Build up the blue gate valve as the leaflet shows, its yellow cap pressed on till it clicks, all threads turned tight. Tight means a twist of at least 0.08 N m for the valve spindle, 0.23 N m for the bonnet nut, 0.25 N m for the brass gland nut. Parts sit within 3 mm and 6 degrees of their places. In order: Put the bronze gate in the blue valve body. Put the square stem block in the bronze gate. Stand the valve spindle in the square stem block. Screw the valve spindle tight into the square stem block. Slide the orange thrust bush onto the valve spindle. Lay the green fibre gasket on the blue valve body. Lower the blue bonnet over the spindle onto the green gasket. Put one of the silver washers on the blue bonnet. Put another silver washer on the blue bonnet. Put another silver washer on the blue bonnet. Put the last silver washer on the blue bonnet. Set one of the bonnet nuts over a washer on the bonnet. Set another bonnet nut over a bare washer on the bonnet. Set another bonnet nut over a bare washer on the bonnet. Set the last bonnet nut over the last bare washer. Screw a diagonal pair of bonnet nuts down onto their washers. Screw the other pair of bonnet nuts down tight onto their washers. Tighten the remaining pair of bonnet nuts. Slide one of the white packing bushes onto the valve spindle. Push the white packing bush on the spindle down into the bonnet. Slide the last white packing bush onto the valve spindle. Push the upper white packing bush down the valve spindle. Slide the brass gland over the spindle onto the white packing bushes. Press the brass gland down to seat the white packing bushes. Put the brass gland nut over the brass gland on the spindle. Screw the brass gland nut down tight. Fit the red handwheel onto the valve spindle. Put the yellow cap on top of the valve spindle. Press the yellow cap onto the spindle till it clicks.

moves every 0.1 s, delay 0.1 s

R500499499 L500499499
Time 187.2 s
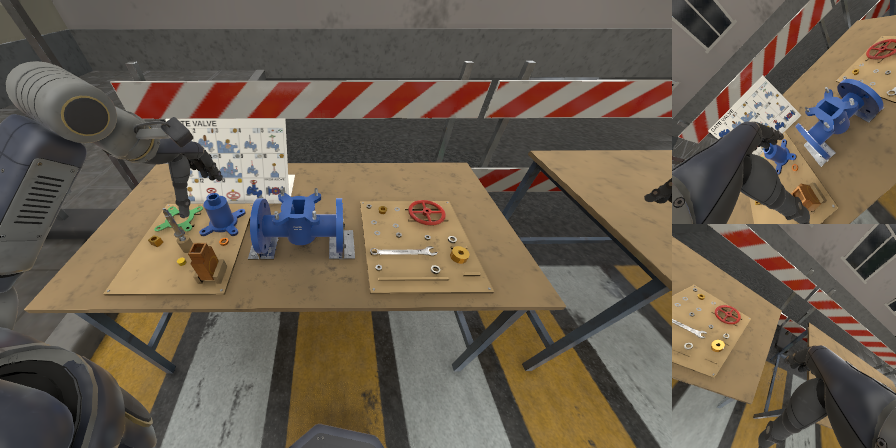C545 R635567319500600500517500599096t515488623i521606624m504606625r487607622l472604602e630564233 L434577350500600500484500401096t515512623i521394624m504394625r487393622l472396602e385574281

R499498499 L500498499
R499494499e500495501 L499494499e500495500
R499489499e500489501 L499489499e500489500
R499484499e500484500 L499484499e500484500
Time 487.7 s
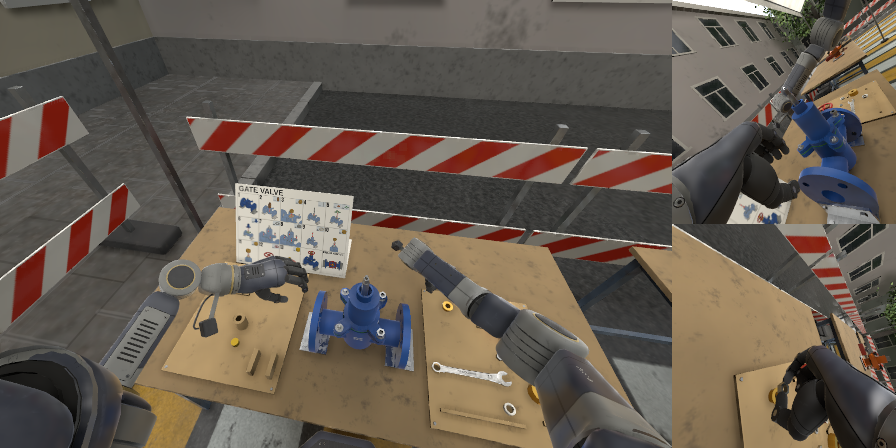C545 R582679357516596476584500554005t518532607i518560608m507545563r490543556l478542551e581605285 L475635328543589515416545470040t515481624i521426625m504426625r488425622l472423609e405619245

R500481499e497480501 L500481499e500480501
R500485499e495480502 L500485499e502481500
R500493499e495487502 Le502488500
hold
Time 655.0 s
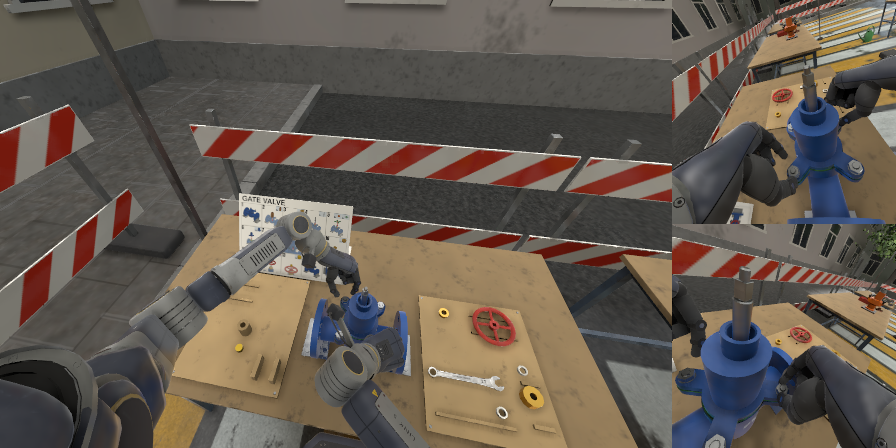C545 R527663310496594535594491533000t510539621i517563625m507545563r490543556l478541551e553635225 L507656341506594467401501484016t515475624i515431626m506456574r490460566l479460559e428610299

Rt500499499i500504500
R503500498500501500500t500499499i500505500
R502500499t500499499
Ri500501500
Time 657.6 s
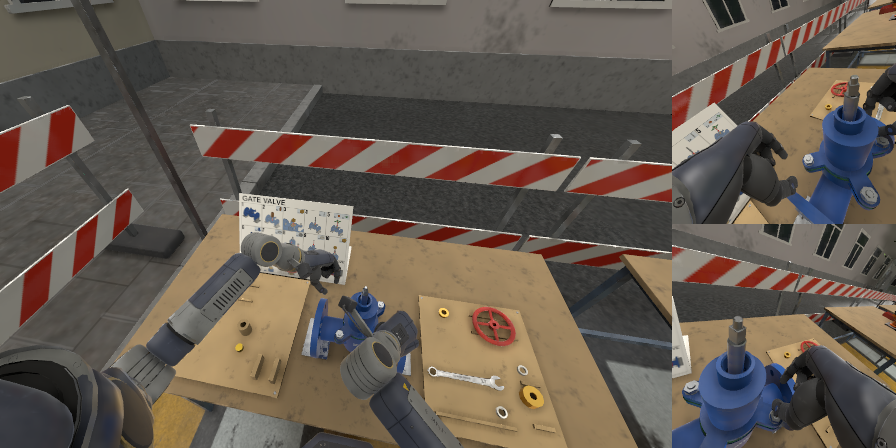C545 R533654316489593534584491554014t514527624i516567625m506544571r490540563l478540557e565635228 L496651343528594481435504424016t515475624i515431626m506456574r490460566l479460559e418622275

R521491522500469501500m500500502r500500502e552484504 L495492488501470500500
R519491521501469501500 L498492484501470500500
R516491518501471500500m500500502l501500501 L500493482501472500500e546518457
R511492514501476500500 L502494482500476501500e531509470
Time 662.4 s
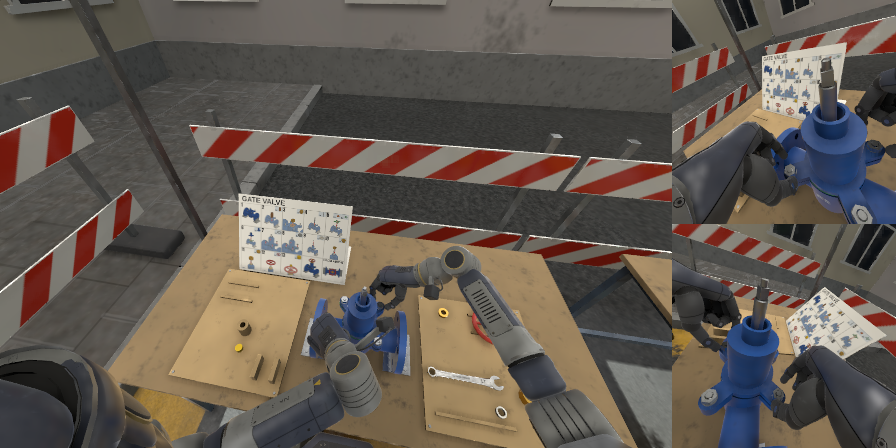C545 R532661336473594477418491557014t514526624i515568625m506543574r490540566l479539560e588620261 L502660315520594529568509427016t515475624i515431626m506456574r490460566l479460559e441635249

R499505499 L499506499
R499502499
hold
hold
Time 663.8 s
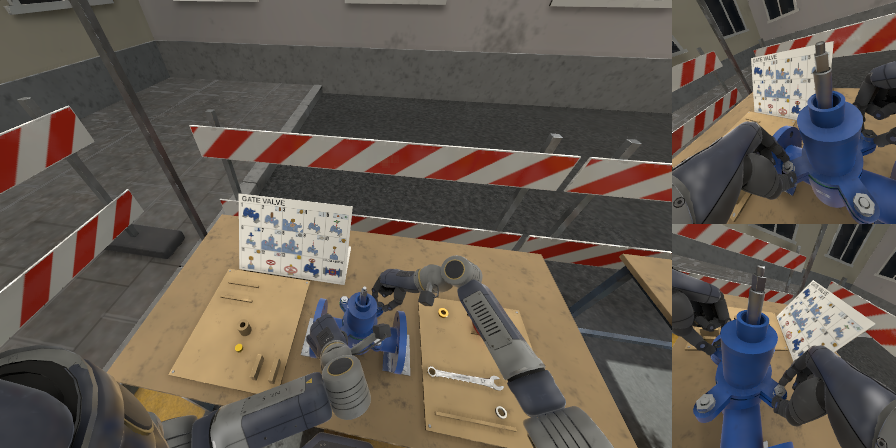C545 R532663336470594481428491569006t515531624i516562626m506544574r490540566l479539560e587623256 L502663315523594527558509419006t516468625i515438627m506456574r490460566l479460559e434633255

R500500498500518500500t501508498i501490497l500500499 L499500500500515500500t503468485i507535482m500500497r500500498l500500498
R500500498500517500500t504530487i506469485m500500497r500500497l500501498 L499500500500514500500t506452469i512550464r500500497
R499500498500510500500t508546470i511453467l501500497 L499500500500509500500t507447461i514553456m500500497r500500497l501500497
R499500499500503500500t509550464i513451460m500500497r500500497l501501497 Li514553456m500500497r500500497
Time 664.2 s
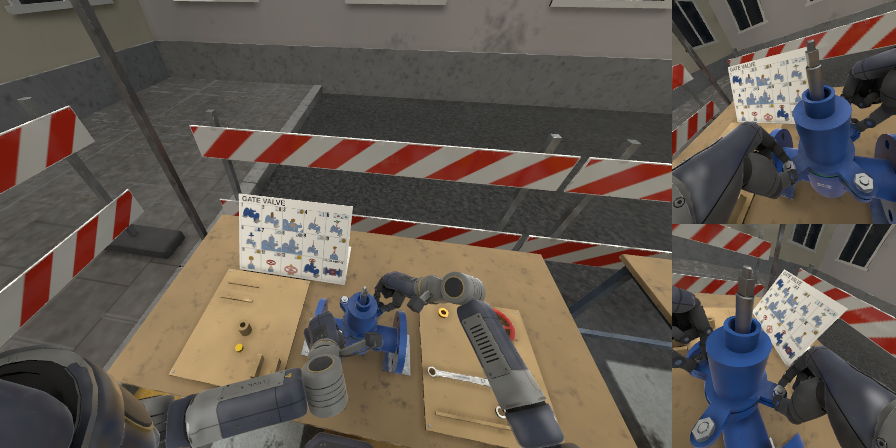C545 R532663336467594489448491585003t514534624i516559625m506544573r490540565l478539558e582629246 L502663315528594521540509409003t519466625i515440626m506456572r490460564l479460557e423629262

Rt510551464i513450459m500500497r500500497 Lt504448462m500500497r500500497l501499498
Rt510549465m500500497r500500497l501500498 Lt504450464m500500497r500500497l500500498
Rt509547467m500500497r500500497l500500498 Lt503452465i514557456m500500497r500500497l500500498
Rm500500497r500500497l500500498
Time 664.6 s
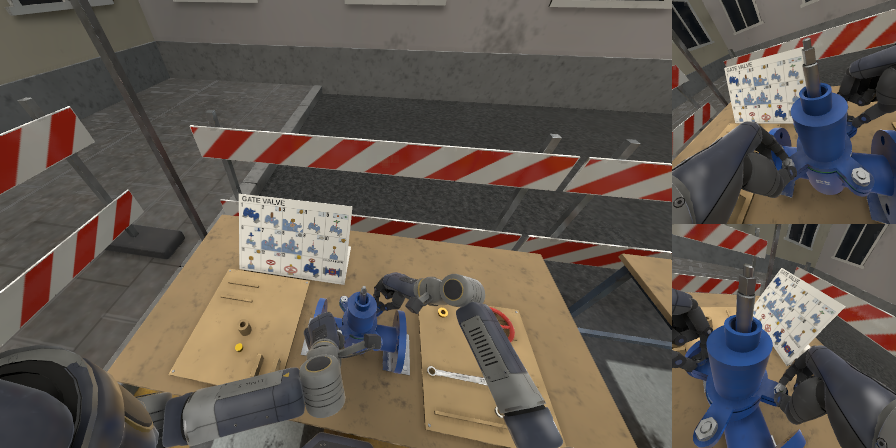C545 R532663336467594489449492586001t514537622i516562624m507544569r490540561l479539555e581629246 L502663315528594520539508408001t519462623i515437625m506456568r490460560l479460554e422628263

Li514557455m500500497r500499497l500499498
Rm500500497r500501497l500501498
R498499501500501500500 Lt501461477i511548471r500499499l500500499
R498499501500507500500m500500497l500501498 Lt499485495i503519495m500500501r500501501l500501501
R499499500501514500500 L499498502t500501500i500499500
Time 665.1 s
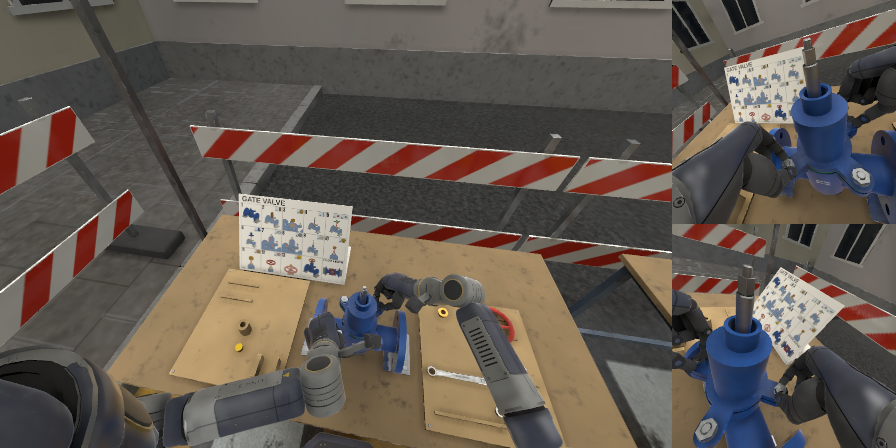C545 R532663335466594490451492587001t514537622i516562624m507544565r490541557l479541552e580629245 L502663315528594520539508408002t519463624i515437625m506456565r491459557l479459552e422628263

R499499500501517500500t511546467m500501498r499501499l500501499 Lt500501499i500496500
R499499501501516500500 Lt501501499i500495500m500500501
R499499501501510500500 Lt500502499i500495500
Lt498509500i500495500m500500502r500500503l500500502
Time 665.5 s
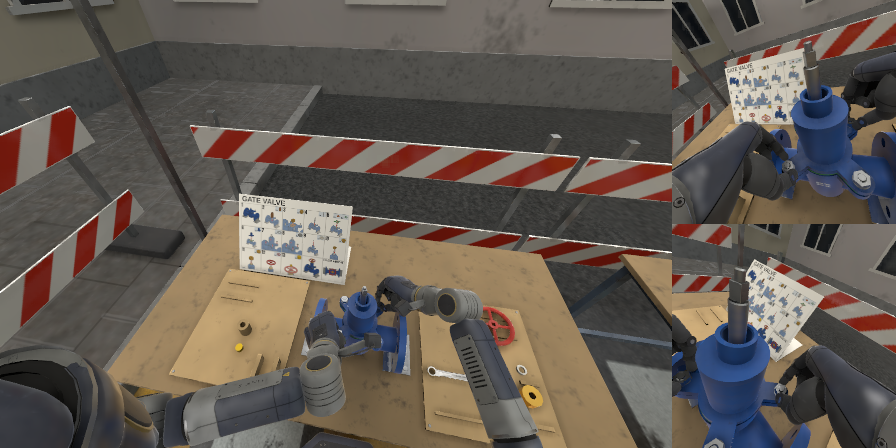C545 R532663335465594498472492596001t512537622i516562625m507545563r490542556l478542551e572633238 L502663315528594521539509408007t520467624i515433626m506456567r491461559l478460553e422628263

Lt496510501i500499500m500500502l501501503
R499499502 Lt497506501i500501500m500500502l501502503
Lt498501501m500500502r500500502l501501503
Lt499499500m500500502r500500502l500500502
Lt499499500m500500502r500500502
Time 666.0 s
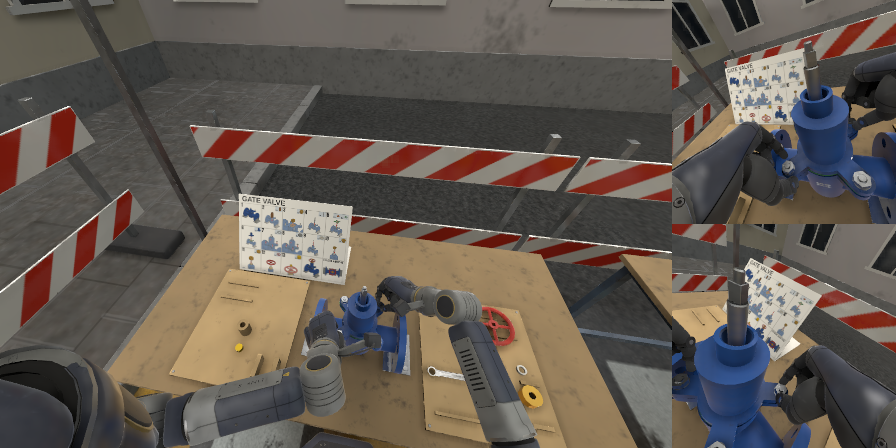C545 R532663335465594498473492596001t512538622i516562624m507545563r490542556l478542551e571633237 L502663315528594521539509408017t516476624i515431626m506456569r491461562l479462556e422628263

Lm500500502r500500502l500500501
Rt510538478i509456473r500501500 Lm500500502l500500501
Rt503514495i502483494 Lm500500502
Rt500499500i500501500r500499500 Lm500500502r499499501l500499501
Rt500499499i500503500r500499500
Rt499499499i500505500 Lm500500502r500499501
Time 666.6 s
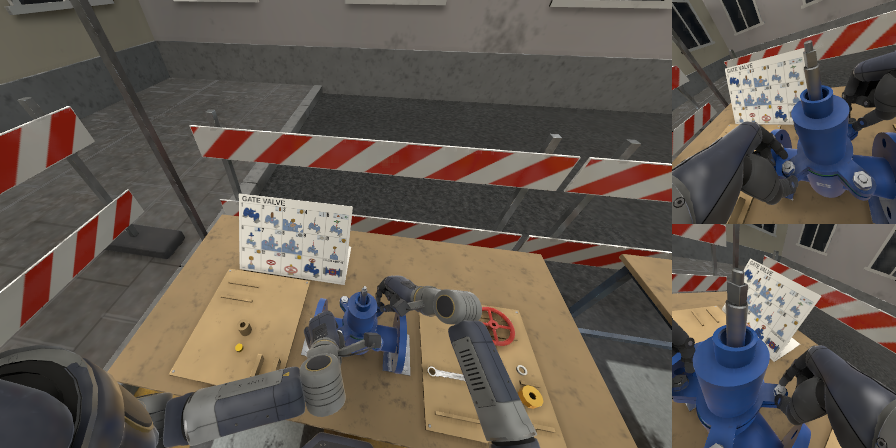C545 R532663335465594499473491596004t512534623i515561625m507545563r490542556l478542551e571633237 L502663315528594521539509408016t515474625i515432626m507456573r490461565l479461559e422628263

R500500500500500500500t500499499i500505500 Lr500500501
Rt502493501m500499505r500500503l501498502
Rt503492502i500501501m500499506r500499504l501497503
Rm500500506r500499507l500498505
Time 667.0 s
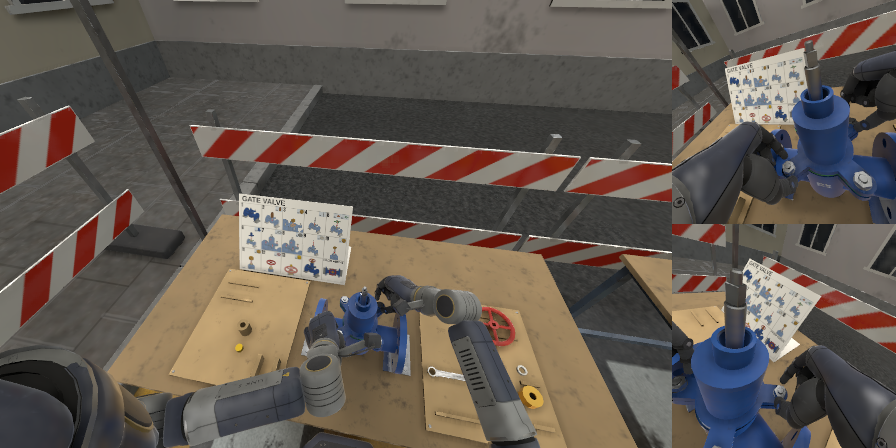C545 R532663335465594499473491596010t512530623i516567625m507545564r490541557l478541552e572633237 L502663315528594521539509408015t515474625i515432626m507456574r490460566l479461560e422628263

Rt501498501m499500506
Rt500501500i499500500m500500502r500500504l501500503
Rm500500502r500500502l501500502
Rt500501500m500500502r500500502
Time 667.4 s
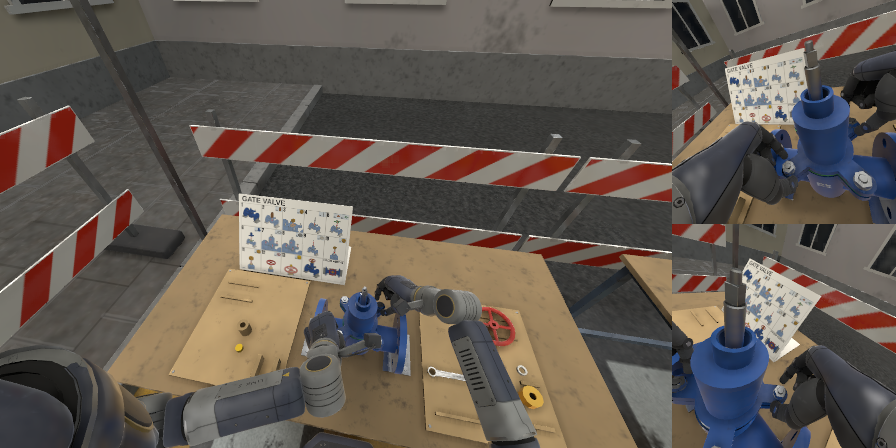C545 R532663335465594499473491596016t515524624i516567626m506544571r490540563l478539556e572633237 L502663315528594521539509408015t515474625i515432626m507456574r490460566l479461560e422628263

Rl500500502
Rm500500502
Rm500500502
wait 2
R500499500496494498500 L499499499496493498500
R500499502492488497500 L498499499492486496500
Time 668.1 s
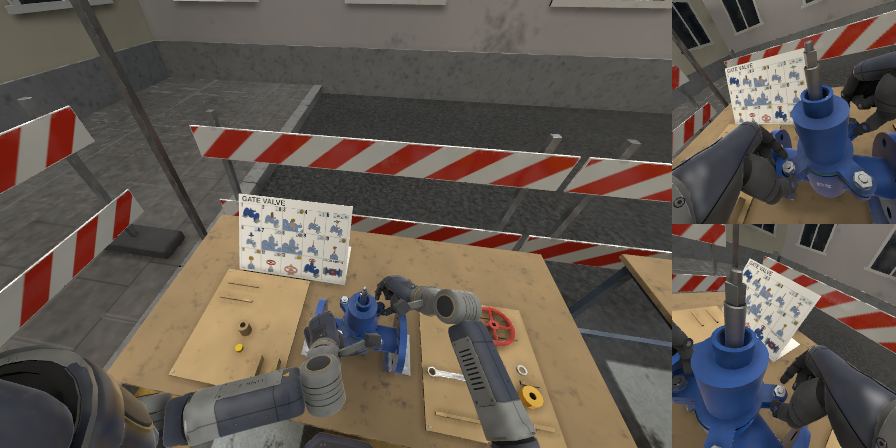C545 R532663335465594497472492596015t515526624i515568626m507543574r490540566l479539559e572633237 L502663315528594521540508409015t515474625i515432626m507456574r490460566l479461560e422628263

R501499502494485498500 L499499499494484497500
R501499501498486500500 L501499498498483499500
R500499499500492500500 L501499497500483500500
L500500497501485500500
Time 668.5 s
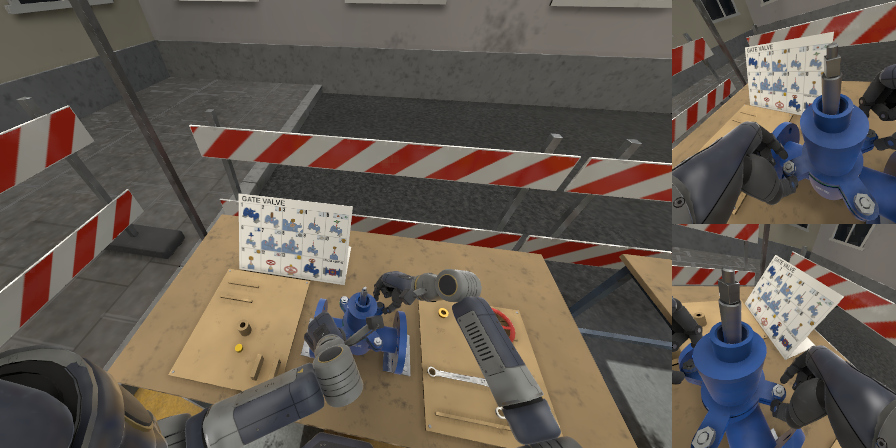C545 R532663336470594484453500588015t515526624i515568626m507543574r490540566l479539559e581628247 L502662314527594521562499422015t515474625i515432626m507456574r490460566l479461560e432633255

R498499498 L500500498501491500500
R499499499500500500500
R499500500
hold
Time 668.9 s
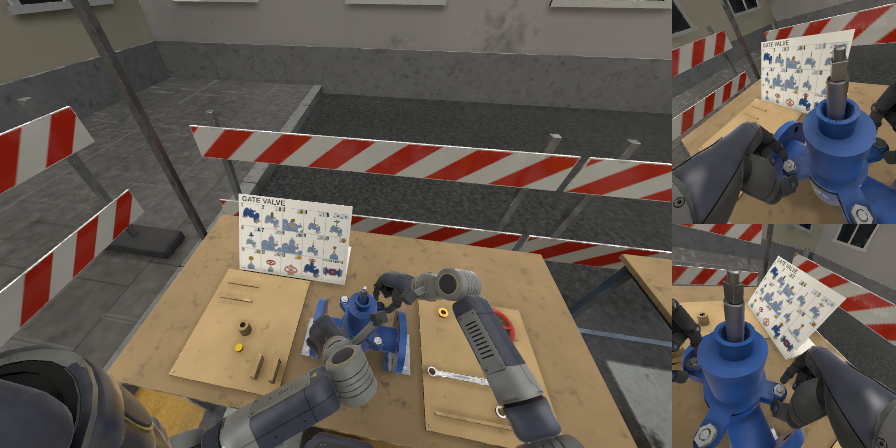C545 R532663336470594484452500588015t515526624i515568626m507543574r490540566l479539559e582628249 L502663315524594524571500429015t515474625i515432626m507456574r490460566l479461560e440635250

hold
hold
Rt500504500i500495500 Lt500495500i500504500
Rt500505500 L499499498i500505500
Rt500505500i501494500 Lt500495500i500505500
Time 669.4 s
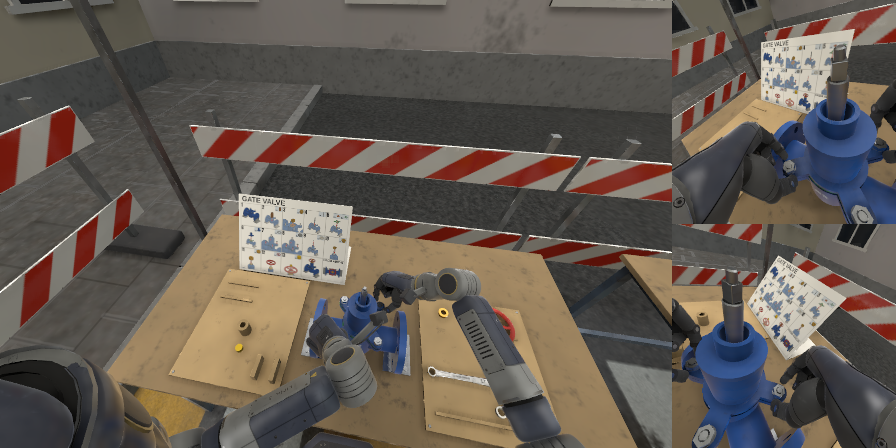C545 R532663336470594484452500588012t515528624i515566626m507543574r490540566l479539559e582628249 L502663314524594524570500429012t515472625i515434626m507456574r490460566l479461560e440635250

R499499499t500504500i501494500 Lt500495500i500505500
Rt500504500i501494500 Lt499495500i500506500
Rt500500499i500498500 Lt500495500i501506500
Rt503521492i504478491m500500498r500500499l500500499 Lt501490496i502512496m500500499
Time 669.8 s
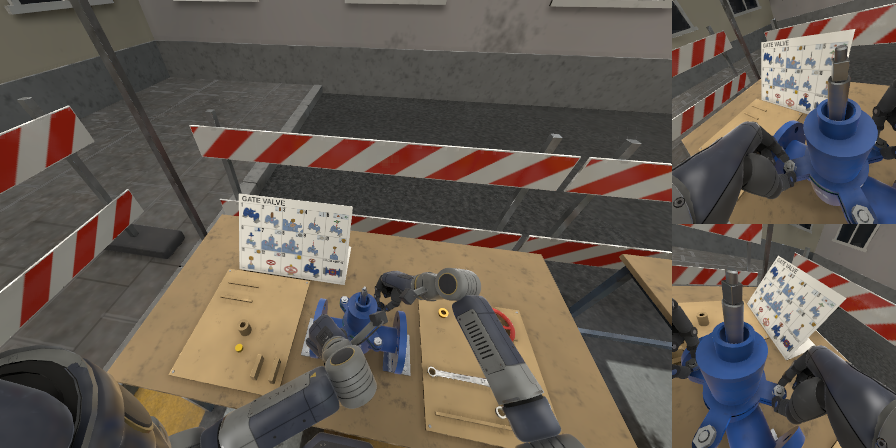C545 R532663336470594484452500588006t515531625i516561626m506544574r490540566l479539559e582628248 L502662314524594524570500429005t515467625i515438626m507456574r490460566l479461560e440635251

Rt506541478i509460475m500500497r500500497l501500497 Lt504468484i506532483m500500497r500500498l500500498
Rt509552464i512450458m500500497 Lt508452468i511547465r500500497
Rm500500497r500500497l501501497 Lt509448463i512549460m500500497r500500497l501500497
Ri512449458m500500497r500500497l501501498 Lt509448463i512549460m500500497r500500497
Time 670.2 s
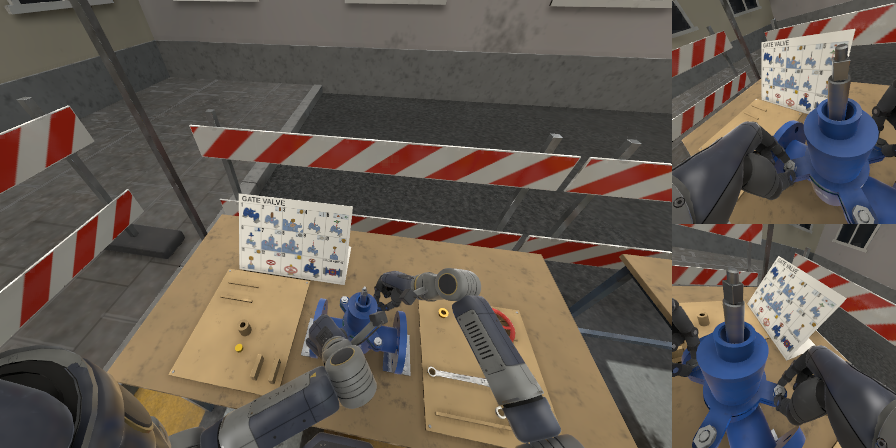C545 R532663335470594484452500588002t513535623i516561626m507544571r490540563l479539557e582628248 L502663314524594524570500429002t516465624i516440625m507456572r490460564l478461558e440635251

Rt512548467i513447457m500500497l500501498 Lt509451465i513551460m500500497r500500497l501499498
Rt512545468i513445456m500500497r500500497l500500498 Lt507459468m500500497r500500497l501499498
R499499503 Li512550463m500500497r500500497l500500498
Rt513544469m500500497r500501497l500501498 L497503502499501500500m500500497l500500498
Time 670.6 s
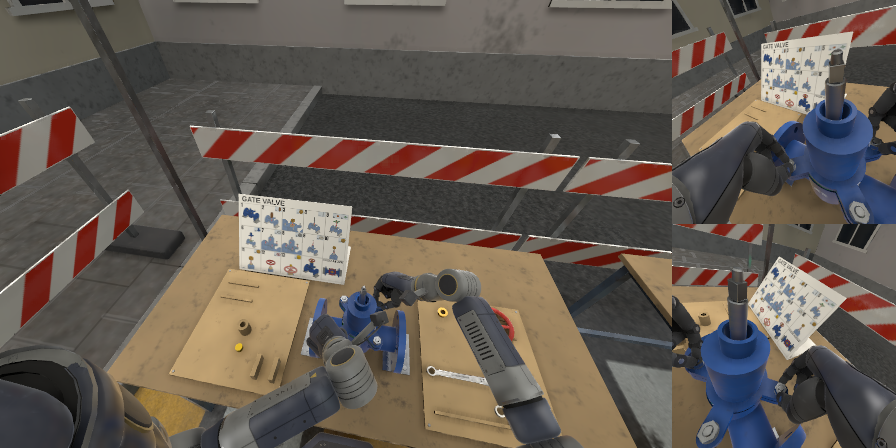C545 R532663336470594484452500588000t512539622i516564625m507544568r490540560l479540554e581628249 L502662315524594525570501429000t517456621i516440624m507456568r490460561l479460555e440635251

R499499502500507500500e500502496 L497503502499507500500m500500497r500499497l500500498
R499499502500513500500m500500497r500501498l500501498 L497503502499514500500
R500499502500516499500 L496503503499518500500i512549463m500500497l500499498
R500499502500516499500i513444456m500501498r500501499l500501499 L497503503499517500500e470489517
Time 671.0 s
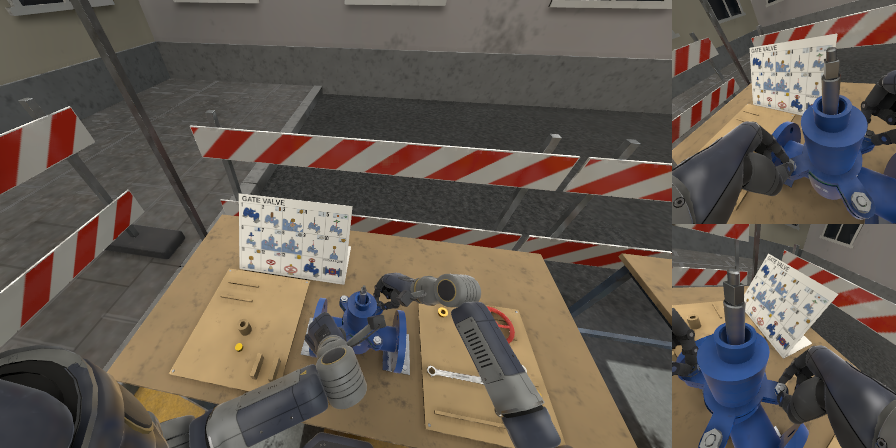C545 R532663336468594487463500593000t510539621i517564625m507544564r490541557l478541552e580629246 L502662315528594521559500419000t518456621i516440624m507456565r490459558l479460553e434633256

R500499503500510500500 L497503503500510500500m500499498r499499499
R501499503500504500500
Rt518543470r499501499
Lr500498499l500499499
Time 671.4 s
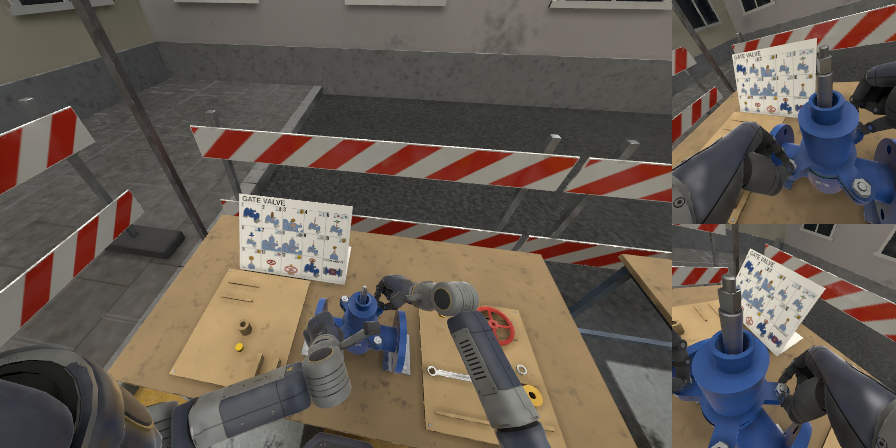C545 R532663335467594491473500596000t508540621i517564625m507545563r490542557l478542551e576632242 L502662315530594517549501413000t519456621i516441623m507455562r490459557l478459551e426630261

Rt519543470i513444456
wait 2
Rt511524489i504465484 Lt504462472i511546468m500500501r500500501l500501501
Rt499500500i500499500 Lt500481489i505528487m499500504r500501502l501502503
Rt500499500i500502500 Lt497507501i500502500m499501509r500502505l501502506
Rt500499499i500505500 L499503502499501500500t496517503i499491502m500501507r500502508l501502507
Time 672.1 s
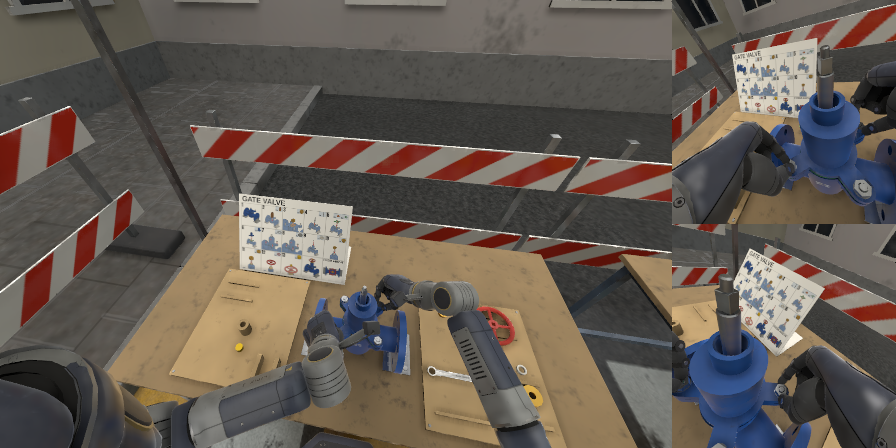C545 R532663336467594491474500596002t507537622i518563626m507545563r490543556l478542551e577631242 L502662315530594517549501413000t519458622i516443624m506455565r490458557l478459553e426630260

Rt501499499i500506500 Lt495518503i498487502
Rt502493500i499505500m500499503r500499502l500499501 Lt495519503i498486502m500500502r500501505l500500503
Rt505491502i498501500m500500506r501497503l500500503 Lt495520503i500495500m500500502r500500502
Rt507491503i498498500m500500506r500498506l500499503 Lt497510501i500501500m500500502
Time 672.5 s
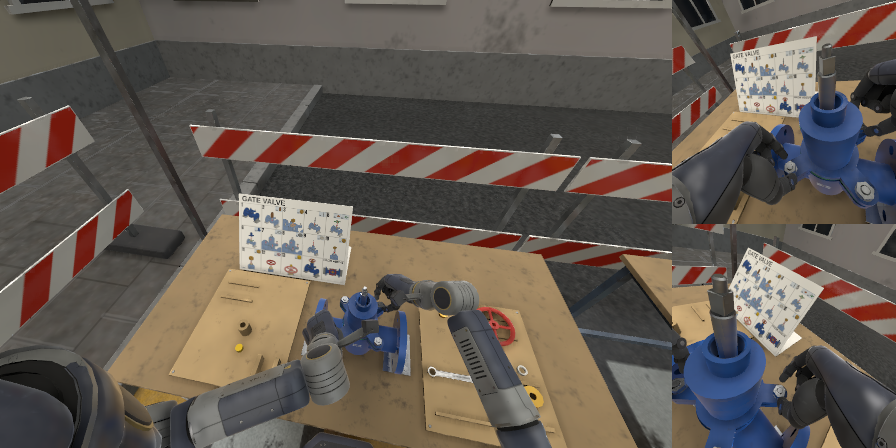C545 R532663336467594491474500597010t508532622i517570626m507544565r490542557l478541551e577631241 L502662315530594516548499412017t515475624i515430626m507456571r490460565l478461559e426630259

R500499499t505495502i499498500m500500506r500499504l501498506 Lt500498500m500500502
Rt503499501m500499505r500500503 Lt502494500
Rr500500502l500500503 Lt502494500m500500502
Rr500500502l500500502
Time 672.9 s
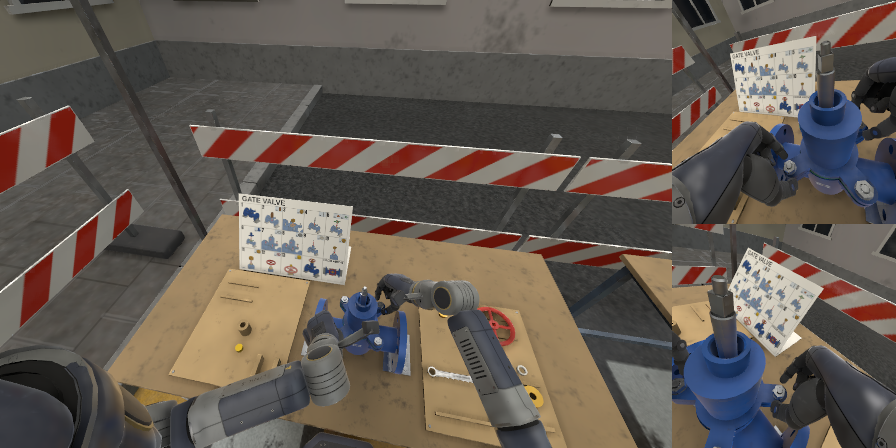C545 R532662336467594491474500597015t514525624i516568626m507543572r490540562l479539557e577631242 L502662315530594516548500412017t514476625i515432626m507456573r490460566l478461559e426630260

Rm500500502r500500502
Rr500500502
Rr500500502
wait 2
R500496499
R500492499500498500500 L500500499501499501500
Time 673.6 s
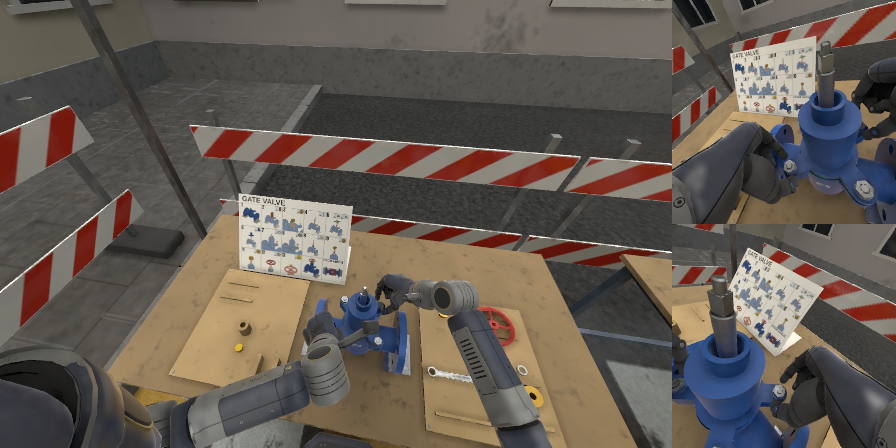C545 R532663336467594491474500597015t515526624i516568626m507543574r490540566l478540559e577631242 L502662315530594516548500412015t515474625i515432626m507456575r490460566l478461559e426630260

R499488500500485500500 L501500498505493503500
R499484501500472500500 L502500497509488505500
R500481502500466500500 L502500497506492504500
R499479502500467500500 L501500498502497502500
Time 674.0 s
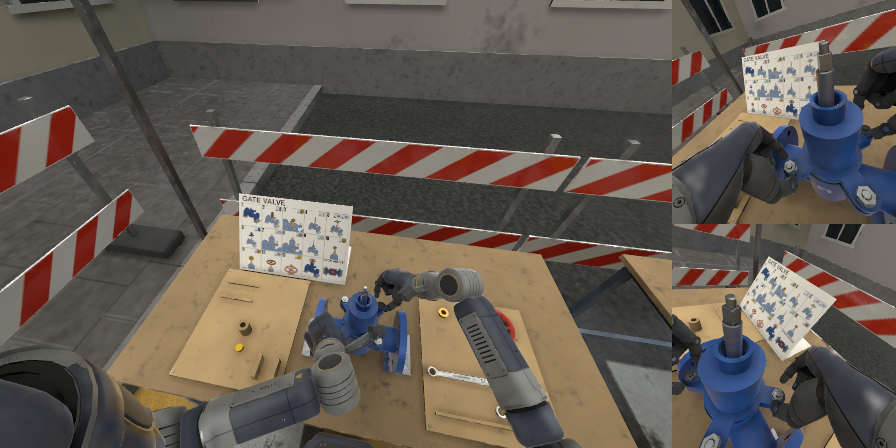C545 R532658336470594484453500589015t515526624i516568626m507543575r490540566l478540559e584627250 L502662315524594526556508418015t515474625i515432626m507456575r490460566l478461559e431632258

R498485501500480500500
hold
R499499498500499501500
hold
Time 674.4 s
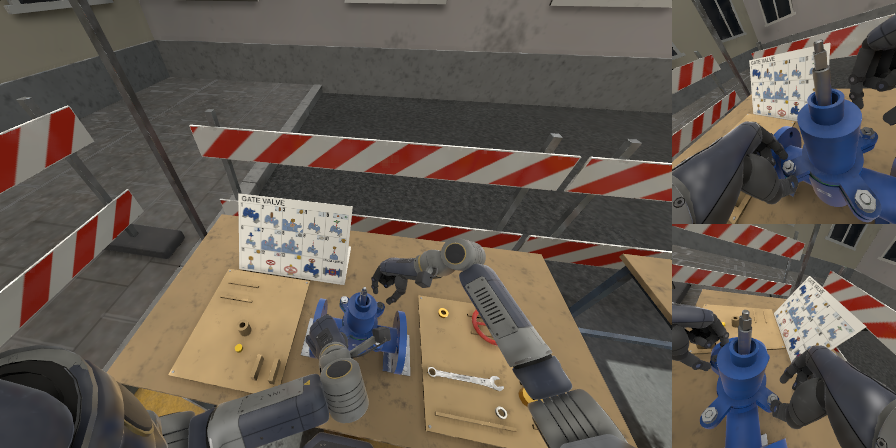C545 R532652336477594476428500570015t515526624i516568626m507543575r490540566l478540559e589620260 L502663314522594528558510419015t515474625i515432626m507456575r490460566l478461559e433633256

hold
hold
R499500499
hold
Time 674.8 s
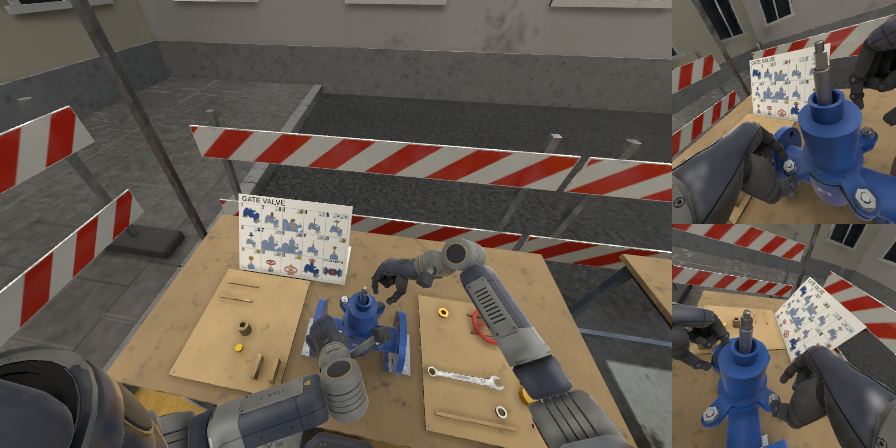C545 R532652336476594475428500569015t515526624i516568626m507543575r490540566l478540559e589620261 L502663314522594528558510419015t515474625i515432626m507456575r490460566l478461559e432633257

hold
hold
Lt500495500i500506500
hold
Lt500495500i501506500
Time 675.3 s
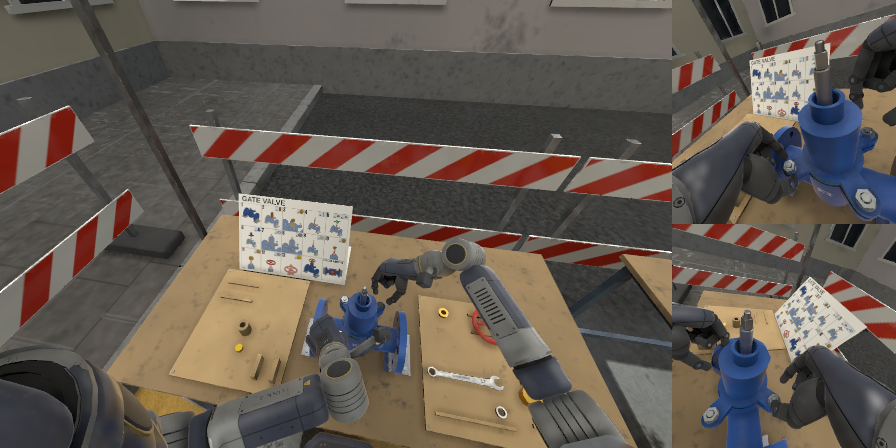C545 R532652336476594475428500569015t515526624i516568626m507543575r490540566l478540559e589620261 L502663314522594528558510419014t515473625i515433626m507456575r490460566l478461559e433633256

Lt500495500i501506500
Lt500495500i500502500
L499500499t500495499
Lt500489497i502514496m500500499
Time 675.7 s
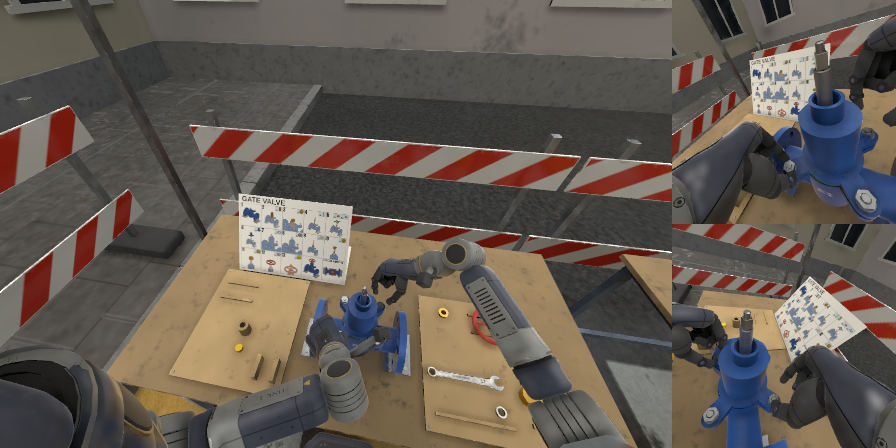C545 R532652336476594475428500569015t515526624i516568626m507543575r490540566l478540559e589620261 L502662314522594528558510419005t516468625i515438626m507456575r490460566l478461559e433633256

Lt503468485i507535483m500500497r500500498l501500498
Lt507452469i512550464r500500497
Lt509447461i514552457m500500497r500500497l501500497
Li514552457m500500497r500500497
L499499500501500500500t508449462m500500497r500500497l500500498
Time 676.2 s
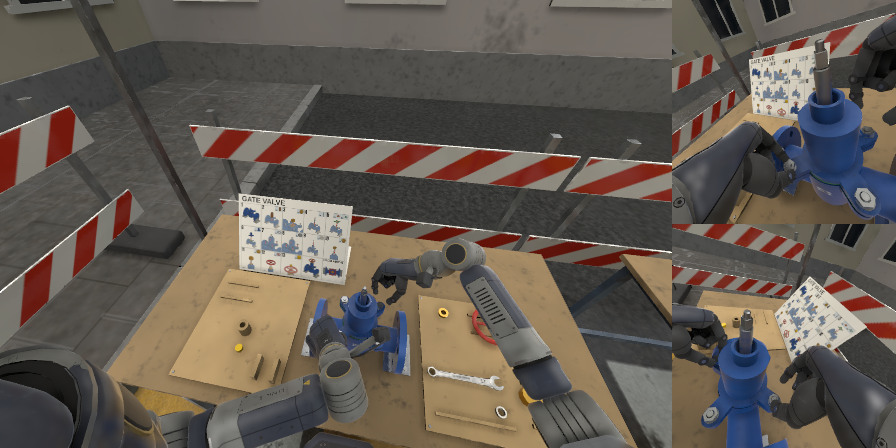C545 R532652336476594475428500569015t515526624i516568626m507543575r490540566l478540559e589620261 L502663314522594527558510419002t516464624i515438625m507456571r490460563l479461557e432633257

Lt508451464i514555457m500500497r500500497l500500498
Lt508452465i514556456m500500497r500500497l500499498
L497499502501504500500
L497499503501511500500m500500497r500499497l500499498
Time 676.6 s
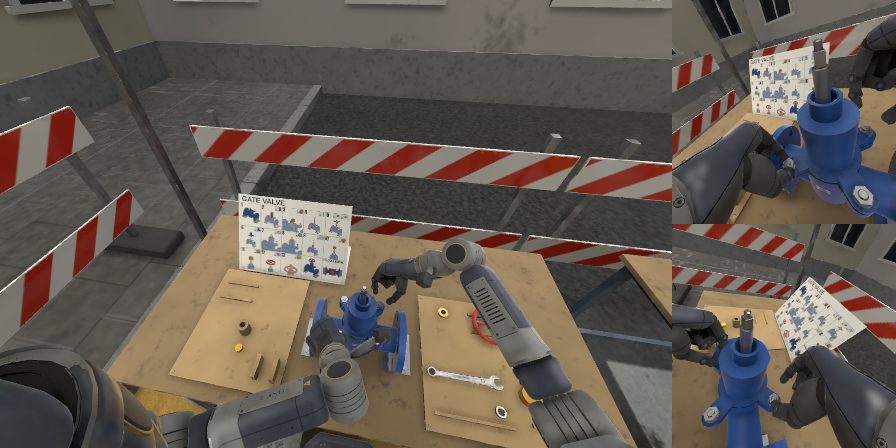C545 R532652336476594475428500569015t515526624i516568626m507543575r490540566l478540559e589620261 L502663314523594527557510419001t516462623i515437625m507456567r490460559l479460554e432633257

L496498503501516500500
L497498503501517500500i514556457m500500497l500499498e472486516
L498498503501513500500
Lt504451465m500499498r499499499l500499499
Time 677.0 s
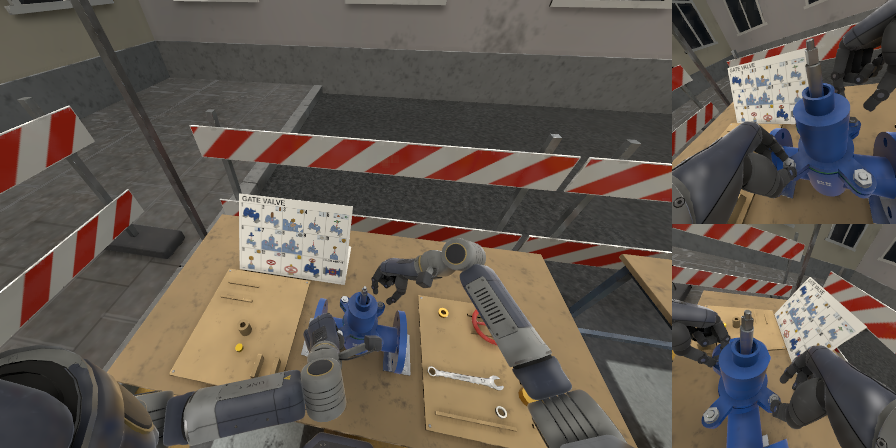C545 R532652336476594475428500569015t515526624i516568626m507543575r490540566l478540559e589620261 L502663314528593522540510409001t519463623i515438625m507456565r490459557l478459552e422628264

L499498502501502500500
hold
hold
hold
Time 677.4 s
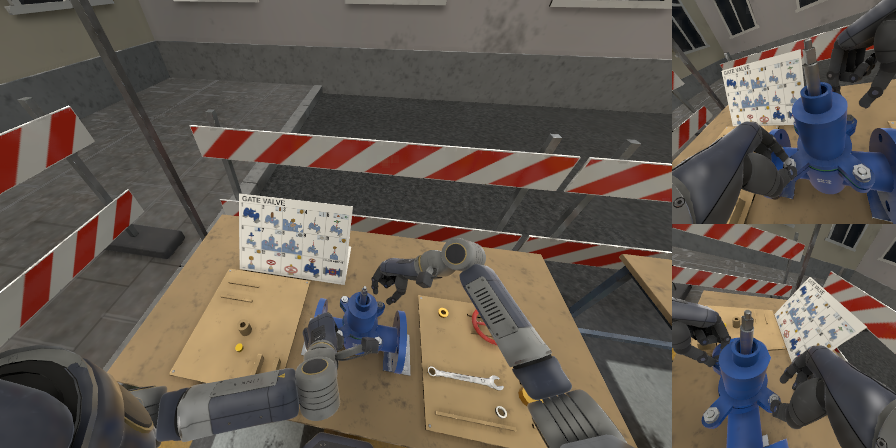C545 R532652336476594475428500569015t515526624i516568626m507543575r490540566l478540559e589620261 L502663314529594521535510407001t520462623i515437625m507455563r490458556l478458551e419626265

Lt499472487i506534485
Lt500499500i500501500
Lt500501500i500498500
Lt500501499i500495500
Lt500501499i500495500
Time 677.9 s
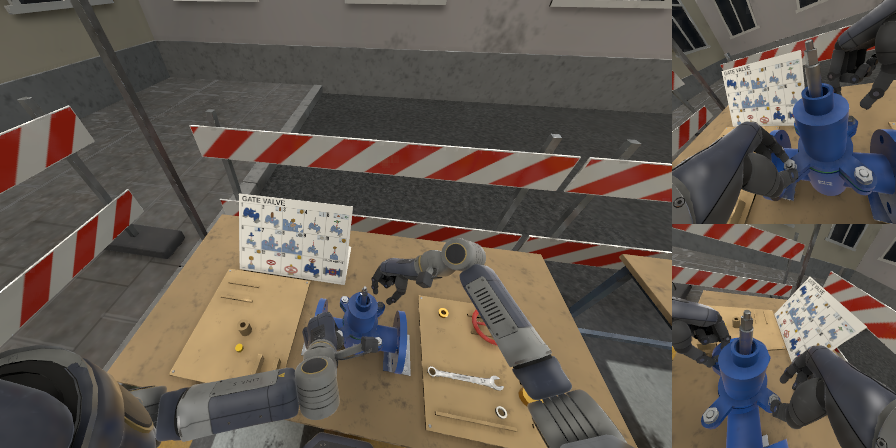C545 R532652336476594475428500569015t515526624i516568626m507543575r490540566l478540559e589620261 L502663314529593521535510407005t520466625i515438625m507455563r490458556l478458551e419626265

Lt499507499i500494500m500500502r500501502l500501501
Lt497509500i500497500m500501507l501502505
Lt496507500i499500500m499502507r500501506l500501503
Lt497502501m499501507r500501504l501502504
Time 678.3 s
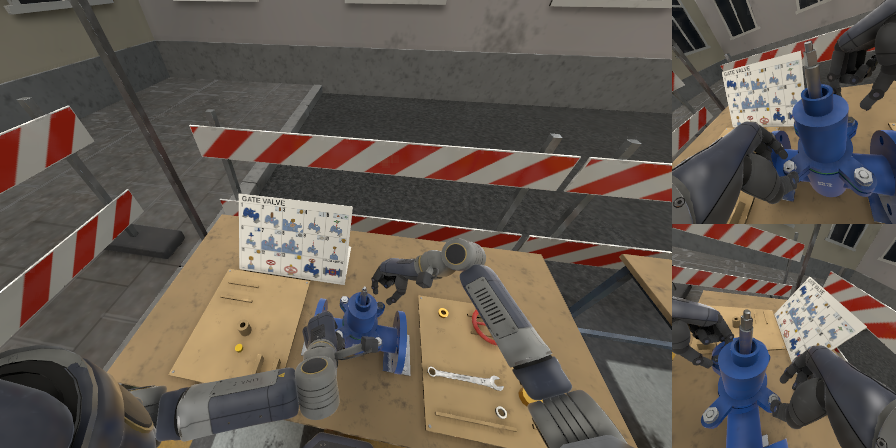C545 R532652336476594475428500569015t515526624i516568626m507543575r490540566l478540559e589620261 L502663315529593521535510407014t519472624i515431625m507455565r490459558l478459553e419626265

Li500501500m499500505l501502503
Lm500500502r500500502l501501503
Lt499499500m500500502r500500502
Lm500500502r500500502l500500502
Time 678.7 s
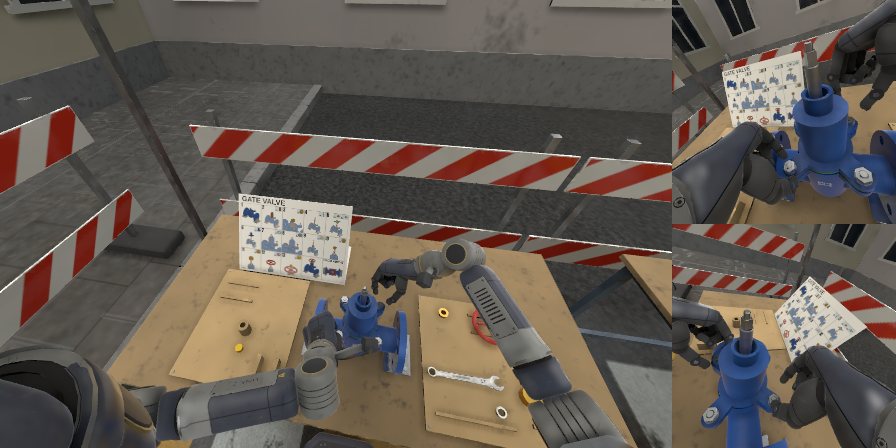C545 R532652336476594475428500569015t515526624i516568626m507543575r490540566l478540559e589620261 L502663314529593521535510407016t516475625i515432625m506457572r490460562l479461557e419626265

Lr500500502
Lr500500502
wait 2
L500496499
L500491499500499500500
L500486499500494500500
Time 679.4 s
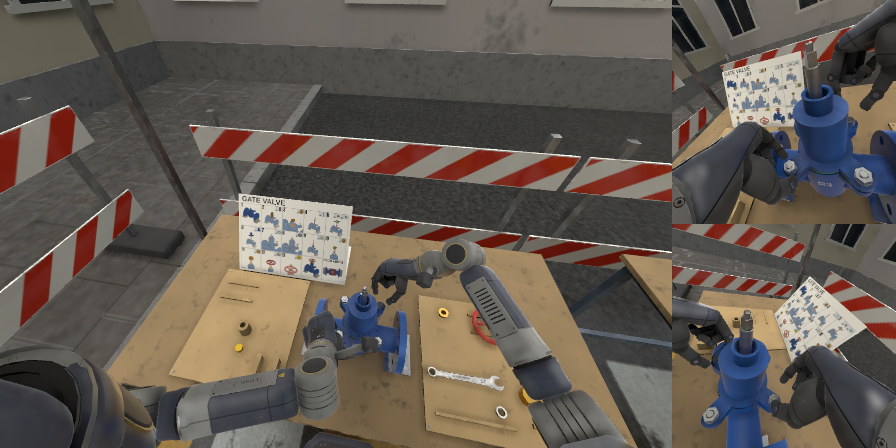C545 R532652336476594475428500569015t515526624i516568626m507543575r490540566l478540559e589620261 L502662314529593521535510407015t515474624i515432625m506457574r490460566l478461559e419626265

L501482499500489500500
L502480498500487500500
L501482497500487500500
L500490498500491501500
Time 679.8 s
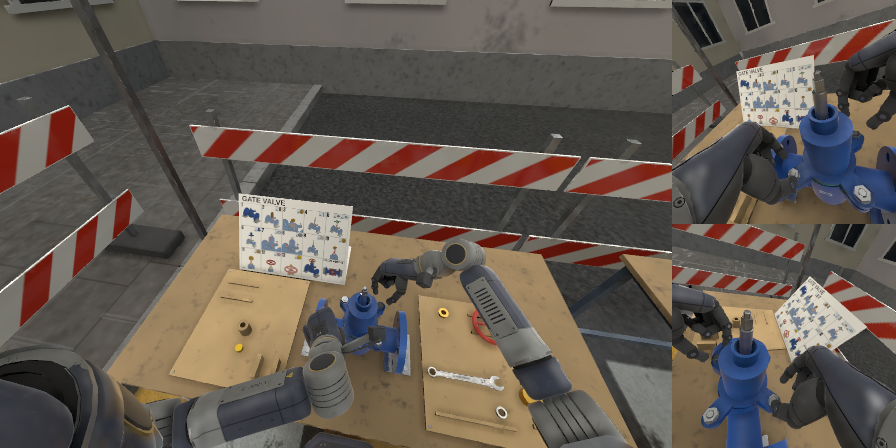C545 R532652336476594475428500569015t515526624i516568626m507543575r490540566l478540559e589620261 L502655315526593525548510413015t515474624i515432625m506457574r490460566l478461559e428631260

L499497499
hold
hold
hold
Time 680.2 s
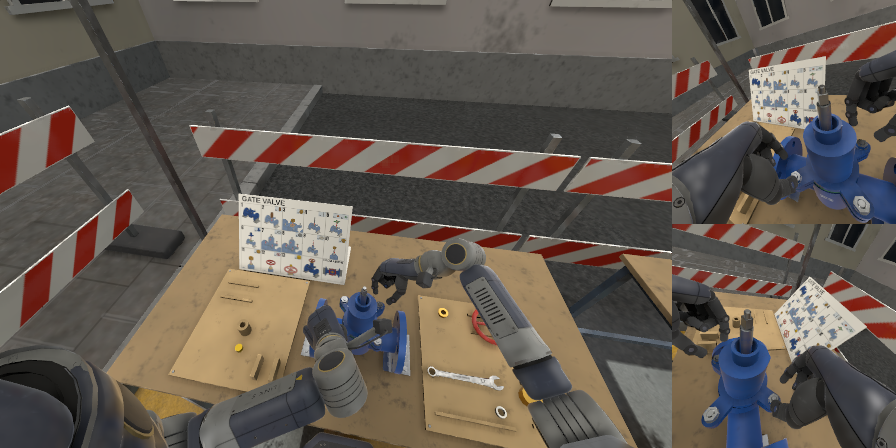C545 R532652336476594475428500569015t515526624i516568626m507543575r490540566l478540559e589620261 L502652314523594527555510417015t515474624i515432625m506457574r490460566l478461559e434633256

hold
hold
Rt500496501i499505501
Rt500485502i499518502
Rt500472501i499530500
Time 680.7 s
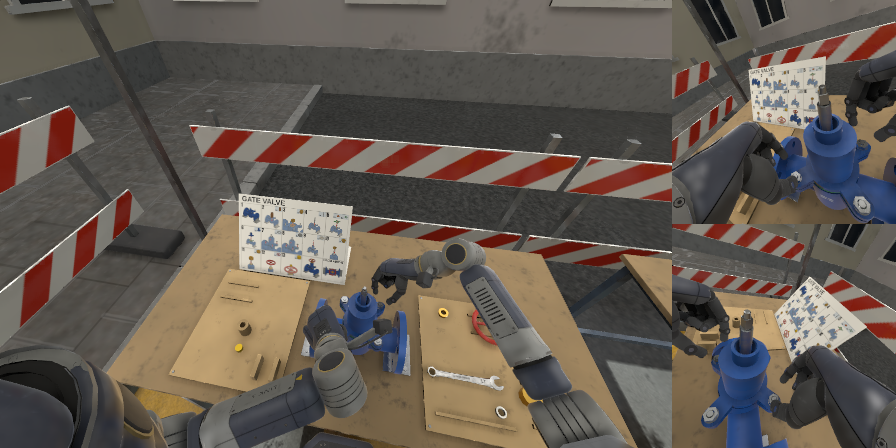C545 R532652336476594475428500569016t515525625i515569626m507543575r490540566l478540559e589620261 L502652314523594527554510417015t515474624i515432625m506457574r490460566l478461559e434633256

Rt500468498i500530497
Rt501477496i501519496
hold
Rt500496499
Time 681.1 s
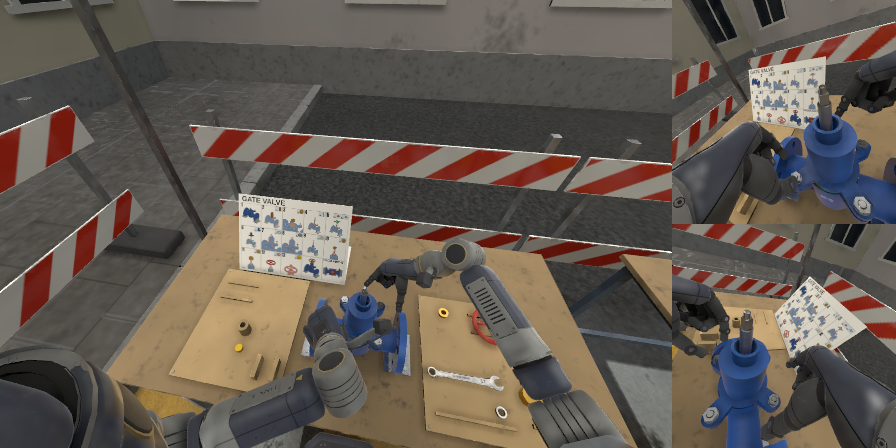C545 R532652336476594475428500569066t515492624i515603625m507543575r490540566l478540559e589620261 L502652314523594527554510417015t515474624i515432625m506457574r490460566l478461559e434633256

hold
hold
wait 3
Lt500504501i499495502
Lt500515502i499483502
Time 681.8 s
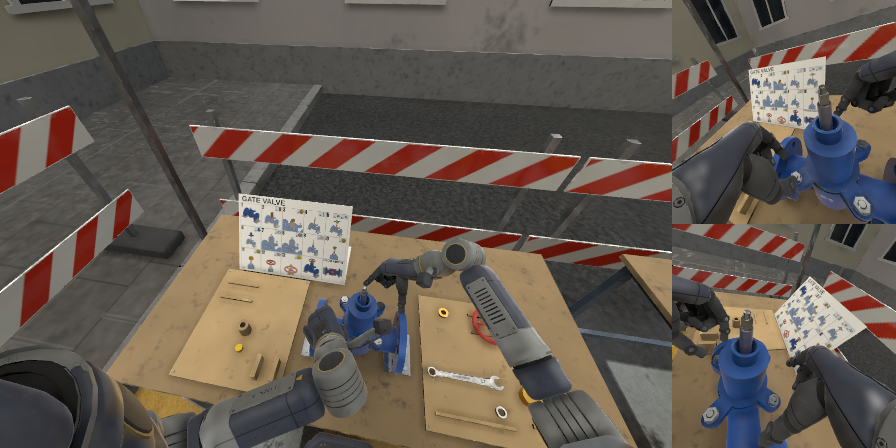C545 R532652336476594475428500569070t515488623i515603625m507543575r490540566l478540559e589620261 L502652314523594527554510417015t515474624i515432625m506457574r490460566l478461559e434633256

Lt500528501i500471500
Lt500532498i500470497
Lt500523496i501480496
hold
